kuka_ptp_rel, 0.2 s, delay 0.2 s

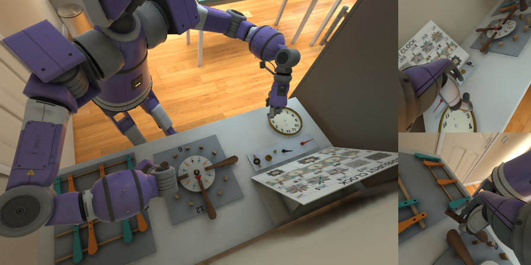R joints 96 54 -102 114 103 -89 -121, 288 -212 62, -1 0 -100, -100 1 1, 12, tips 14 32 124, 24 59 125, 6 60 125, -10 42 56. L joints 48 63 -24 97 90 -67 -41, 476 317 120, 0 1 -100, -59 81 0, 21, tips 17 -21 107, 17 -72 108, 6 -43 74, -10 -40 66. Torso joints 459. Base. Camera 540 -245 785, -29 38 -88, 76 65 3

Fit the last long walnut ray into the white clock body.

R: PTP_REL {A1 0.07, A2 -13.13, A3 -0.76, A4 -4.75, A5 -2.06, A6 -4.80, A7 -5.80}
R: GRIP(0.5)
L: PTP_REL {A1 -0.19, A2 -0.16, A3 -0.17, A4 -0.17, A5 -0.14, A6 0.14, A7 -0.11}
L: GRIP(21.7)
SET_torso({t1 1.6})
